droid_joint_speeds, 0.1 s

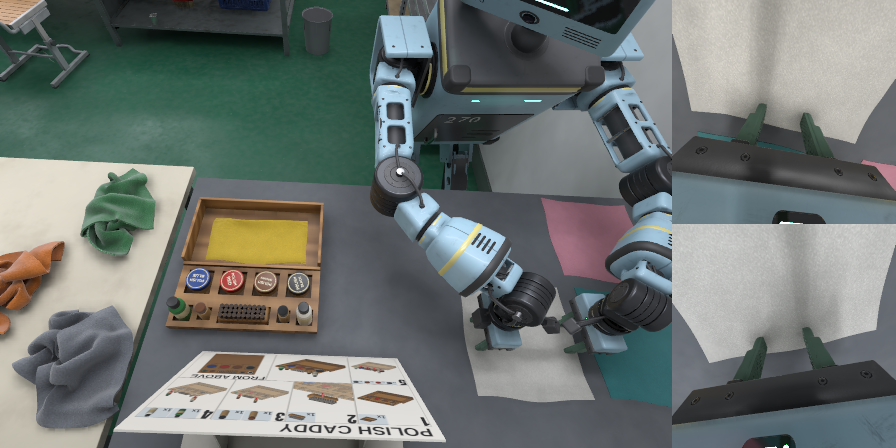R joints 112 13 -88 59 83 -86 -39, 637 -99 19, 1 -1 -100, 100 -10 1, 51. L joints 110 10 -82 50 78 -88 -55, 655 102 18, 0 0 -100, -100 9 0, 48. Torso joints 363. Base. Camera 821 -466 770, -54 7 -84, 6 100 4

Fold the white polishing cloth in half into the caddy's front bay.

[-0.02, 0.00, 0.00, -0.01, -0.01, 0.02, 0.00, 0.53, -0.03, 0.00, 0.00, -0.01, -0.02, 0.02, -0.01, 0.56, 0.000, 0.000, 0.000, 0.00]
